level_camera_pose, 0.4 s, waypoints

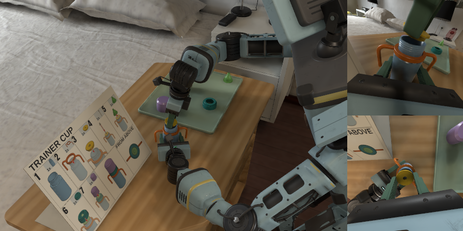R -3 859 1001, -18 98 5, 25 0 97, 44. L -7 948 1010, -12 18 98, 99 0 12, 59. Base. Camera 996, 0 64 77, 100 0 0
R499715500482598505525500597044 L498737502488518598599500512059 B500500500

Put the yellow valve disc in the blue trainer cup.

R499716500483598505525500597041 L498737502488519598599500512049
